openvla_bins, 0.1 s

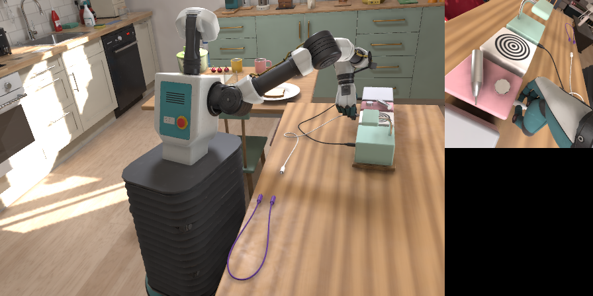R 524 -122 1468, 36 76 54, -33 65 -68, 0, tips 17 36 106, 19 57 108, 6 45 63, -10 43 56, -22 42 51. Base. Camera 1468, -10 -87 -47

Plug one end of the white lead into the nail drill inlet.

129 128 128 127 130 128 0 128 128 128 128 128 128 128 128 128 128 128 128 128 128 128 128 128 128
